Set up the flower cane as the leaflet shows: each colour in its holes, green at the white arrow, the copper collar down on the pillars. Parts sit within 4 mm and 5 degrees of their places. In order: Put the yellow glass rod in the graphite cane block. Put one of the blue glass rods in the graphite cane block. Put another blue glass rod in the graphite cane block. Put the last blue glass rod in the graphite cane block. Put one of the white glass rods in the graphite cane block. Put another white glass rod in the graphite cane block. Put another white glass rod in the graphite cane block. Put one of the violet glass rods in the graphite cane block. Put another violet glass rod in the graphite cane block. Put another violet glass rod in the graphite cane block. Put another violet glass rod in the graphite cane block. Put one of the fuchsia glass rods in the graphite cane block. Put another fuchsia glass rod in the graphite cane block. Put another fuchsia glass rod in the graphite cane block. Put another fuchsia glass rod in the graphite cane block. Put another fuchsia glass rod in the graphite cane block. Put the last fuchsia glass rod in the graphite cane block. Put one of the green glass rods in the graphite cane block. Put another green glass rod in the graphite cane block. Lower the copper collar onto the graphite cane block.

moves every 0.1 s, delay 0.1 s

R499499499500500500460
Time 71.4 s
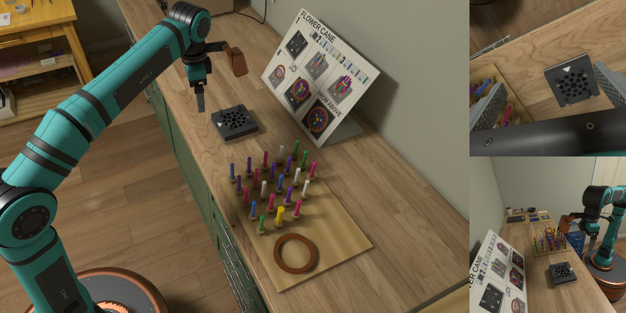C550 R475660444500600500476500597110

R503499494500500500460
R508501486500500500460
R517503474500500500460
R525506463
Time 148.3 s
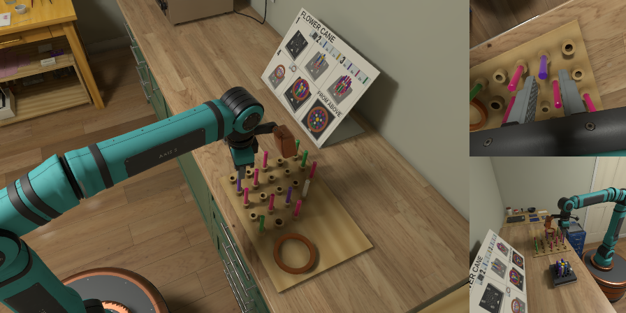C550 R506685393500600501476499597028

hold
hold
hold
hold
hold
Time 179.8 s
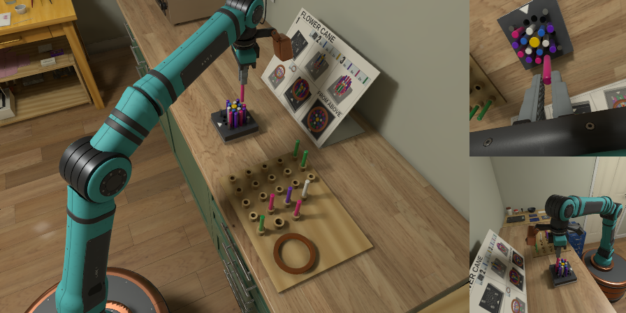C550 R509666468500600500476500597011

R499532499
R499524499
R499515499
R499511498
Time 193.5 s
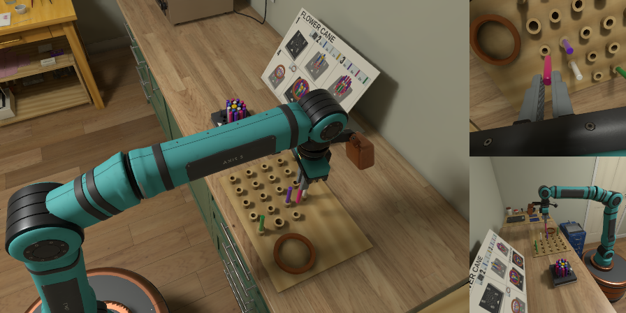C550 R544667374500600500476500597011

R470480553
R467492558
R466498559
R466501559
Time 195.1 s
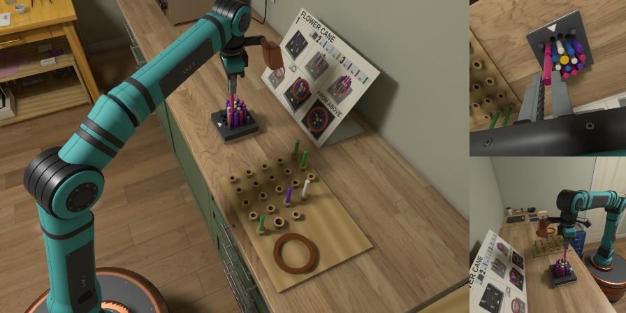C550 R499662457500600499476501597011

R486499523
R493499511
hold
hold
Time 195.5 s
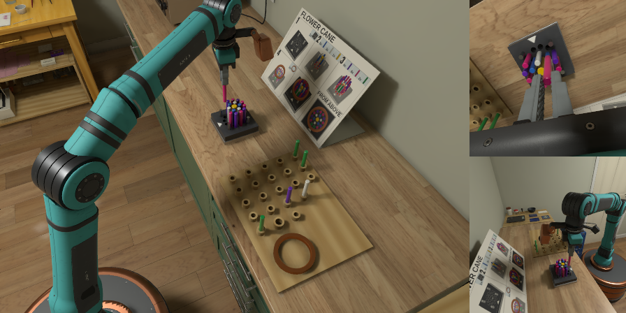C550 R494662465500600500476500597011

hold
R499509498
R499521498
R499534498
R500538499
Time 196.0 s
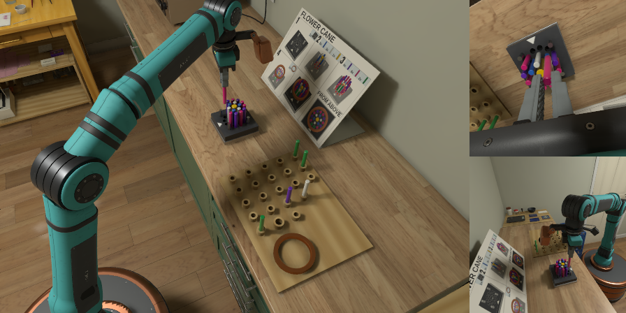C550 R494666465500600500476500597011

R499532499
R499523498
R499514498
R499511498
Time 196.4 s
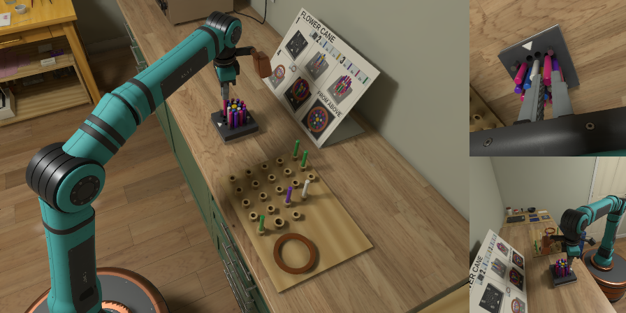C550 R494678465500600500476500597011

R499511499
R499512499
hold
R500503499
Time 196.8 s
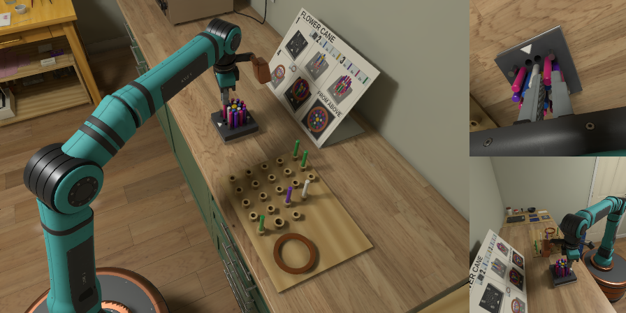C550 R494683465500600500476500597011

hold
hold
R499499499500500500517
hold
hold
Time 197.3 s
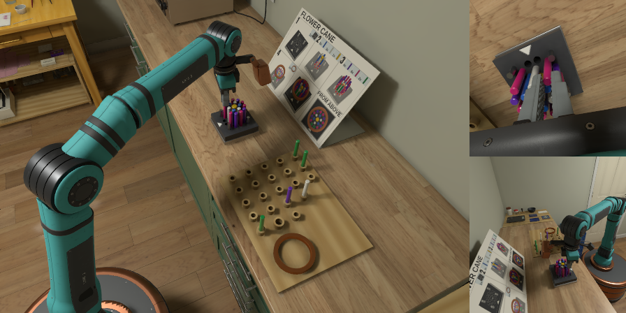C550 R494684465500600500476500597011

hold
R500496498
R502492497
R509489492
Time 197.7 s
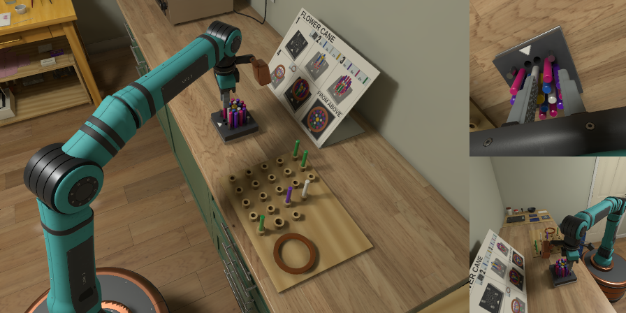C550 R494684465500600500476500597028

R520489485
R532492476
R540495470
R544497466
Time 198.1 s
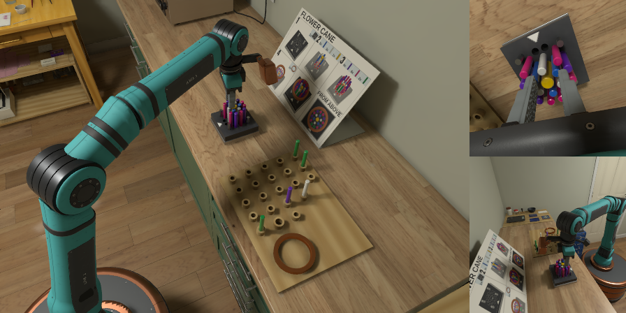C550 R499681462500600500476500597028

R546498465
R546498465500500499500
R547498465
R546498466
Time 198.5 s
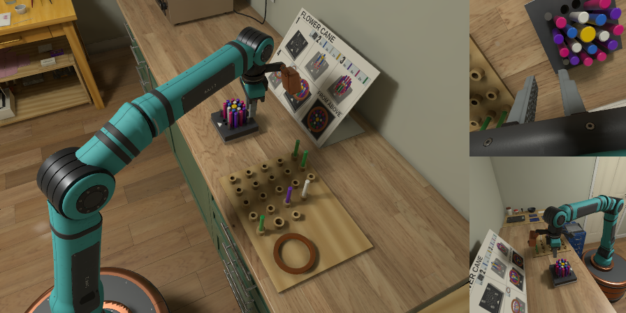C550 R517681449499600500476500597028

R547499465
R547501465
R547501465
R543503468
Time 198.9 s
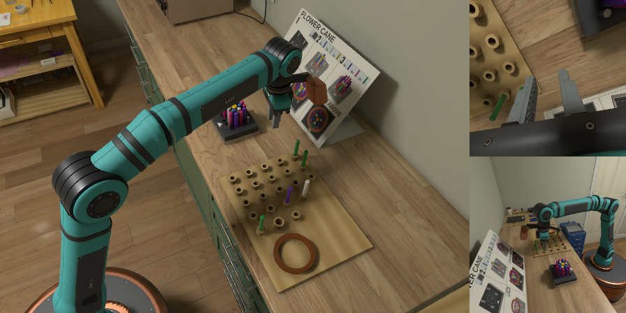C550 R534681437500600500476500597028

R537508472
R527512479
R517516486
R508515493
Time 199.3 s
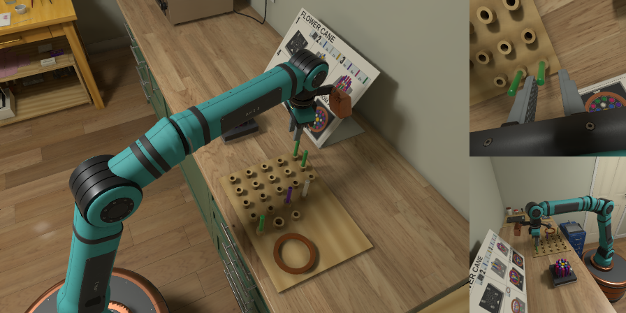C550 R547683428500600500476500597028

hold
R500502498
hold
hold
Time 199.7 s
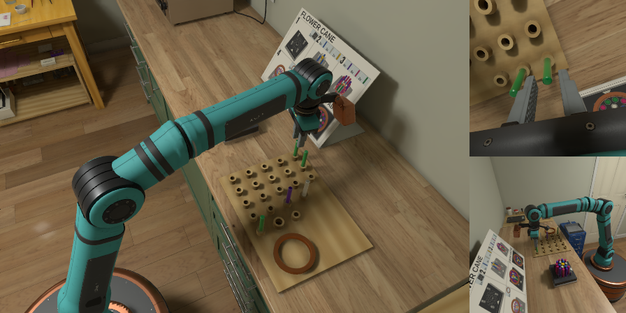C550 R551688426500600500476500597028

R499499499500500500472
hold
hold
hold
hold
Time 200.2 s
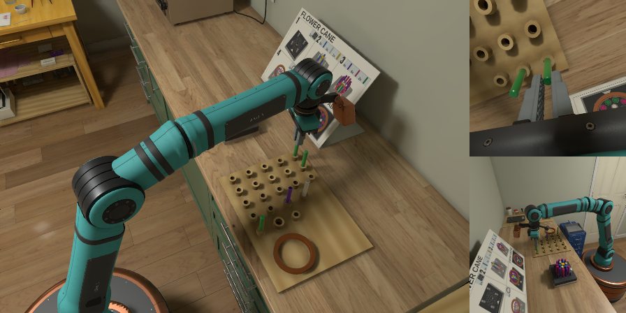C550 R551688426500600500476500597011

hold
R499494499
R499488499
R499475499
R500461499
R496449500
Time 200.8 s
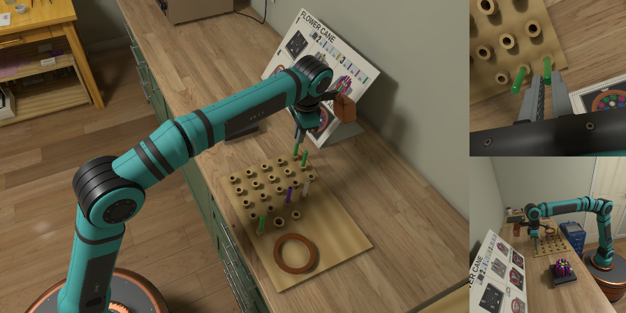C550 R551684426500600500476500597011

R491443503
R479447510
R465459518
R453476525
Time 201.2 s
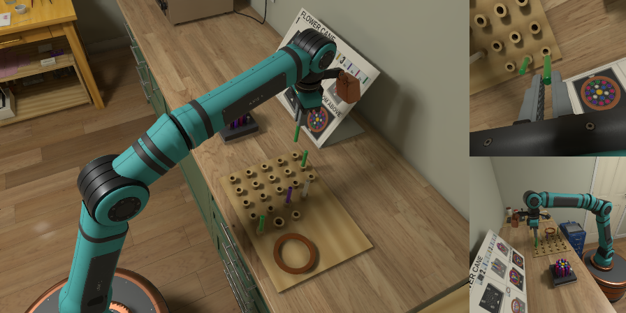C550 R548666427500600500476500597011

R446489529
R445497530
R445501530
R445501530
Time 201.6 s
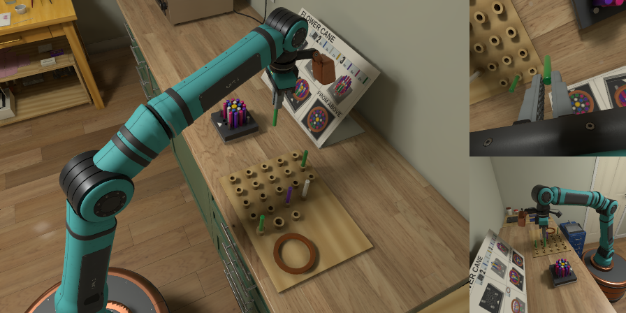C550 R530660437500600499475501597011

R445502530
R445501529
R447502528
R453500525
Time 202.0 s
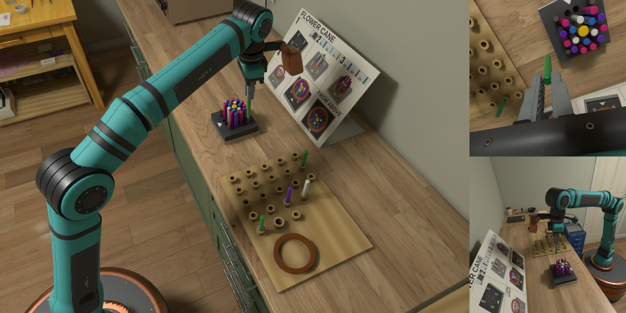C550 R511662449500600499476501597011

R464500519
R477500512
R488499505
hold
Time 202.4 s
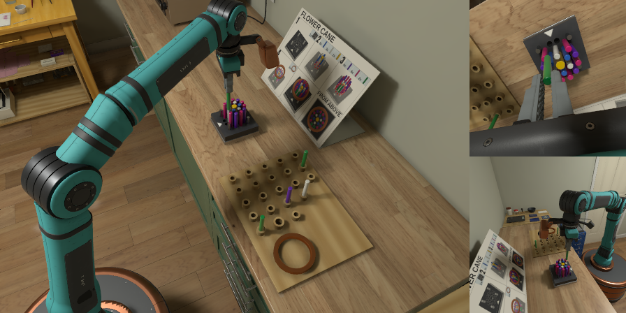C550 R497662456500600500476501597011

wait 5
R499498498
hold
hold
R499510498
R499522499
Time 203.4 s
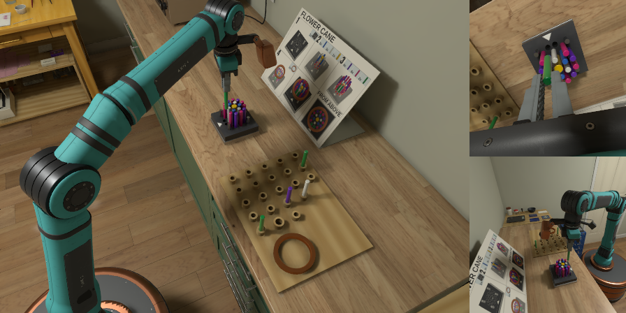C550 R496662457500600500476500597011

R499534499
R499537499
R499532499
R500524498
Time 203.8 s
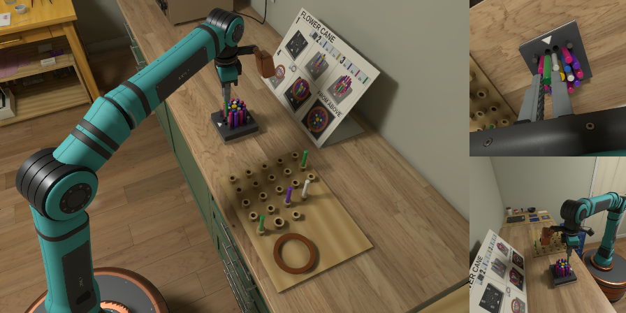C550 R496673457500600500476500597011

R500515499
R500512499
R499511499
R499512499
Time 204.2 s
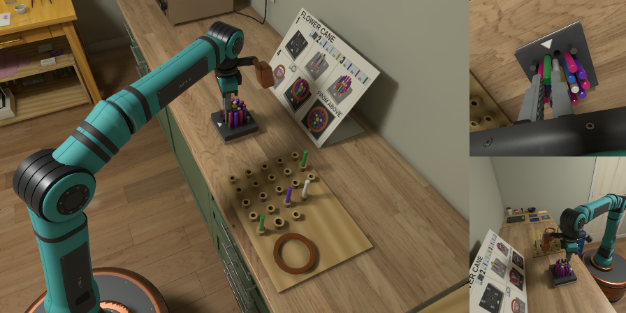C550 R496680457500600500476500597011

R499508498
hold
hold
hold
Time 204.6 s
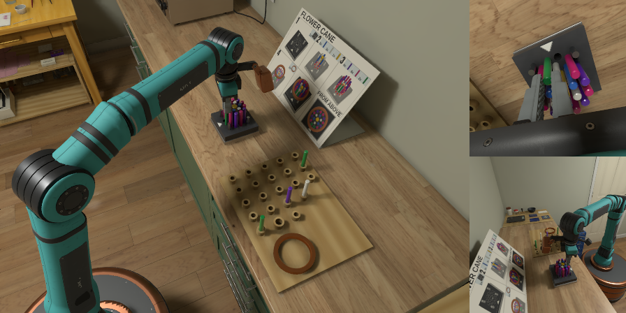C550 R496684457500600500476500597011

R499498499500500500517
hold
hold
hold
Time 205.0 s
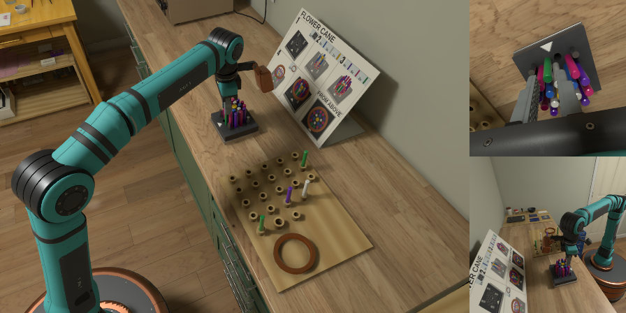C550 R496684457500600500476500597028

R500497498
R502493496
R510490491
R521489483
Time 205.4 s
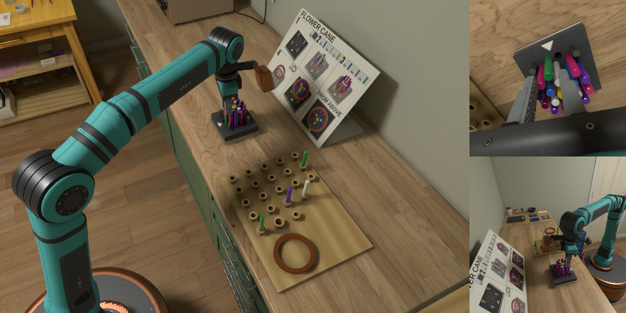C550 R496683456500600500476500597028

R533492475
R542494469
R547497465
R549498463
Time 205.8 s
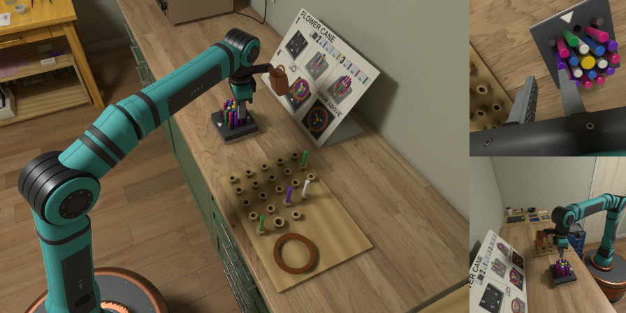C550 R508680448500600500476500597028

R549499463
R550498463
R550499463
R550499463
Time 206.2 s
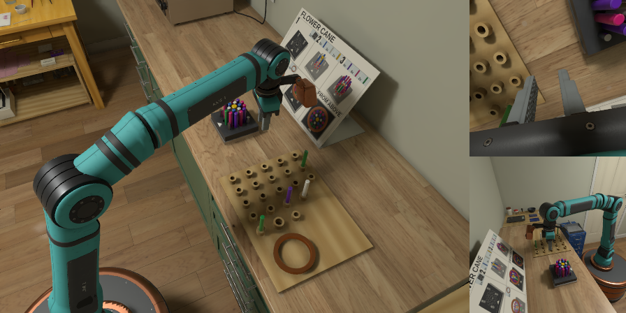C550 R527680435500600500475500597028

R549500463
R549500464
R546503466
R540508470
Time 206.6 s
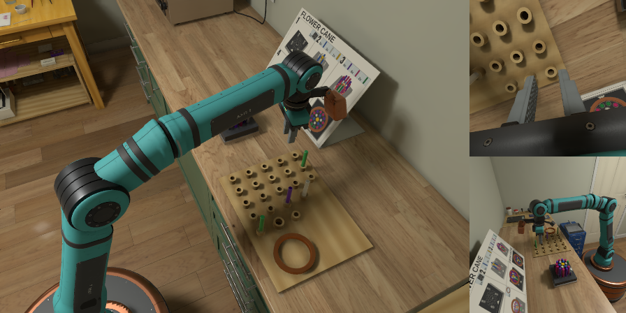C550 R545681422500600500476500597028

R529513477
R517517486
R508514493
R502508497
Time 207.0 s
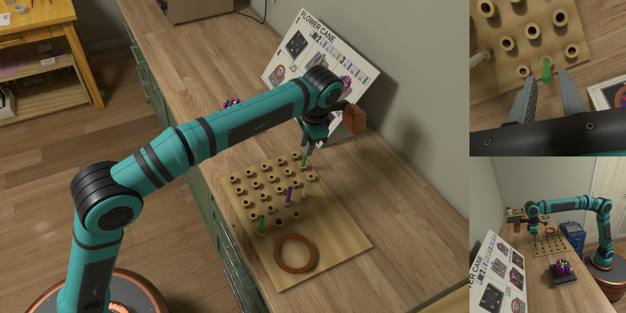C550 R555686415500600500476500597028

hold
R499499499
hold
hold
R499498498500500500472
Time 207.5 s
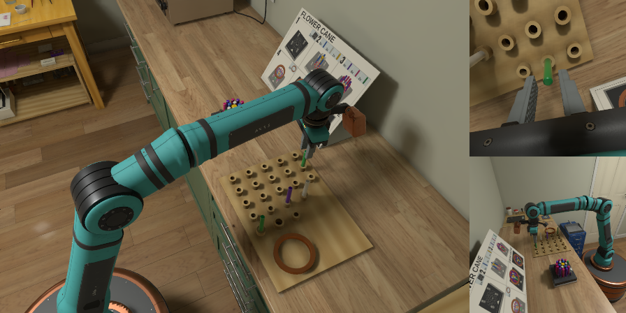C550 R555688415500600500476500597028

hold
hold
hold
R500495499
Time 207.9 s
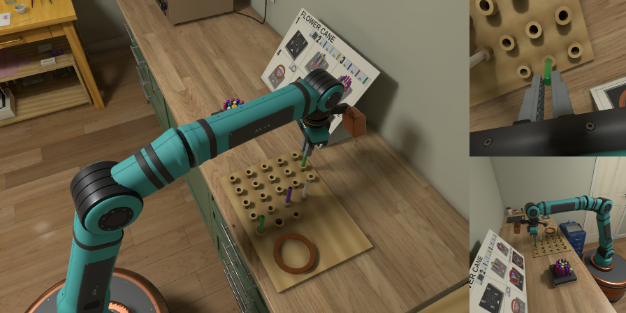C550 R555688415500600500476500597011

R500488499
R500475499
R499460499
R496448501
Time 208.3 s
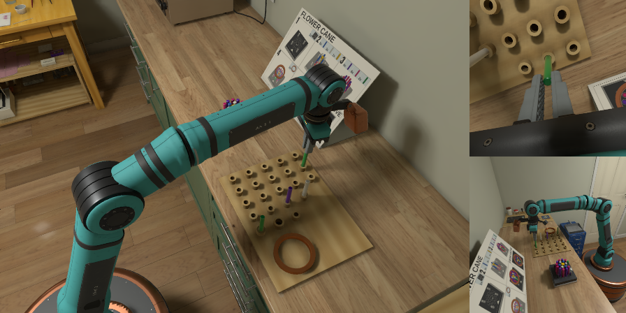C550 R556683415500600500476500597011

R490442505
R479448514
R466461524
R455477532
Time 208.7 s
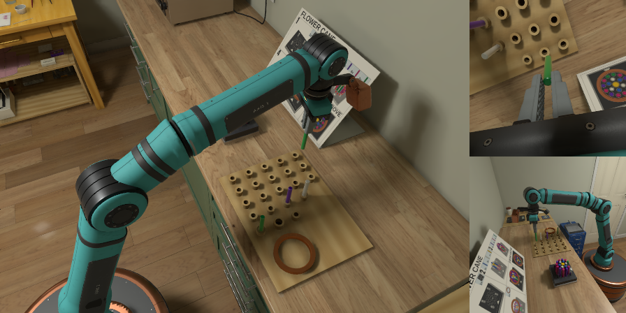C550 R551664418500600500476500597011

R449490536
R448498537
R447501538
R447502538
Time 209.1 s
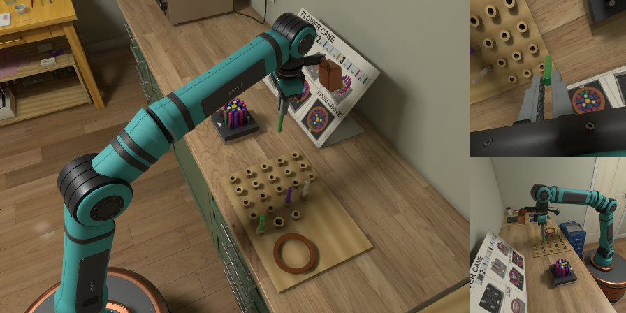C550 R534660431500600499476501597011

R447501538
R448501537
R448501537
R448501537
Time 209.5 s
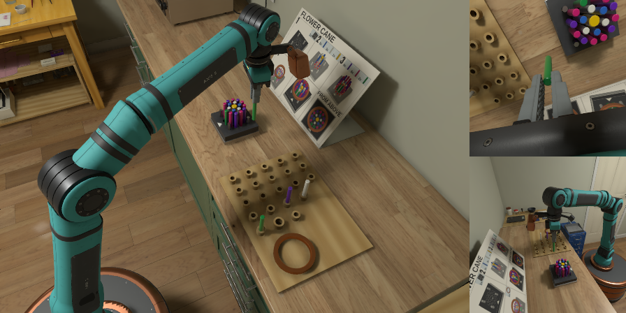C550 R515661445500600499476501597011

R449500536
R456500531
R466500524
R478500515
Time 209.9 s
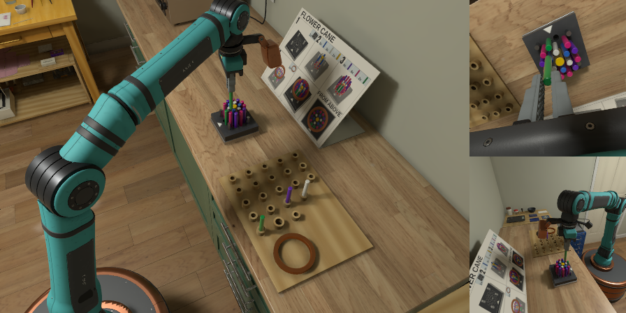C550 R498662458500600499476501597011

hold
R496499501
hold
hold
R499509499
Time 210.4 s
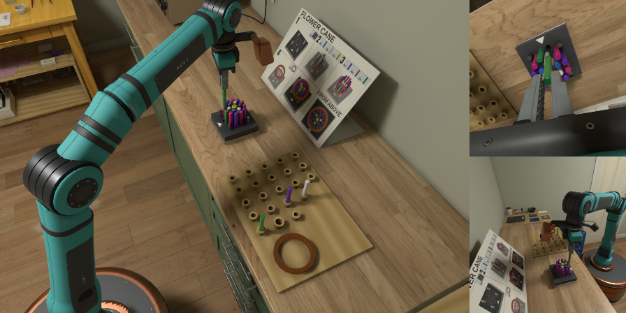C550 R494662461500600500476500597011

R498521500
R498534500
R499538499
R500533498
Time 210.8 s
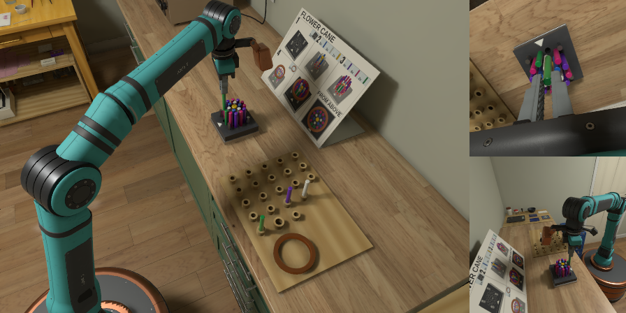C550 R494669461500600500475500597011

R500523498
R499514499
R499511499
R499511499
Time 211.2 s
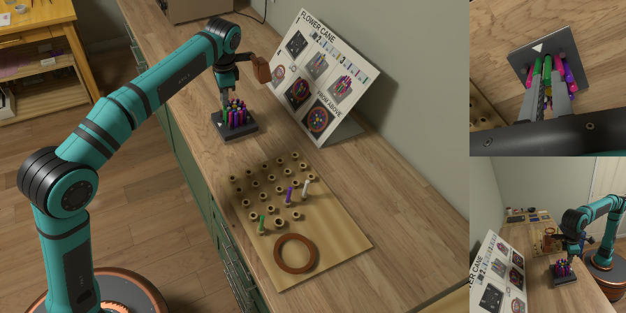C550 R494679461500600500476500597011

R499511499
R499507499
hold
hold
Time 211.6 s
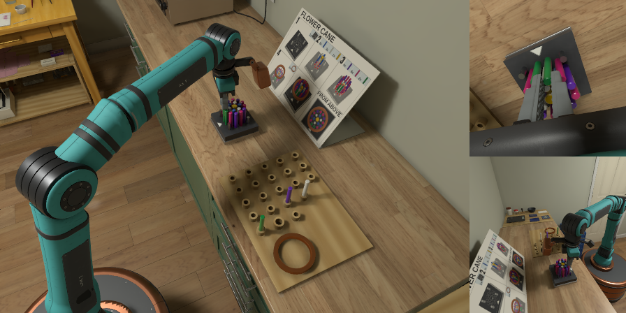C550 R494684461500600500476500597011

hold
R499498498500500500517
hold
hold
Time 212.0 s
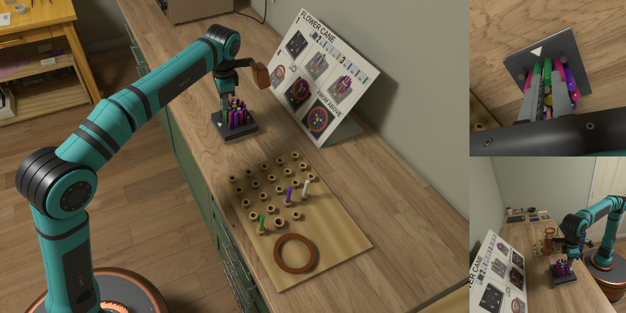C550 R494684461500600500476500597020

hold
R500498499
R500493497
R502488493501500500540
R506488479501500500540
